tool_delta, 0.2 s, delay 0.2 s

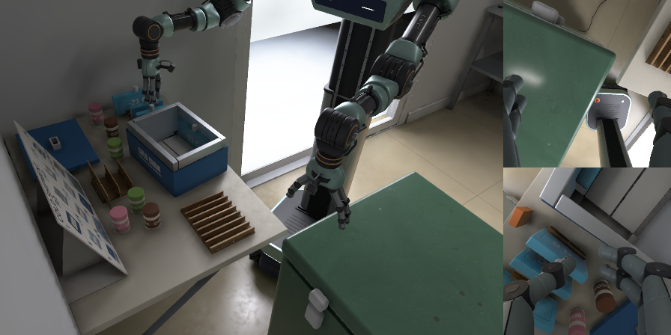R -282 782 1232, 3 100 -9, -17 -8 -98, 24, tips 0 -21 145, 12 20 147, -12 20 147. L 207 720 687, 0 100 0, -81 0 58, 126, tips 0 75 145, 12 -74 147, -12 -74 147. Base. Camera 1806, 4 66 75, 100 -7 0

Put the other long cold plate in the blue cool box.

R422410502500491538501t500500500i500500500m500500500 L500500500 B500500500
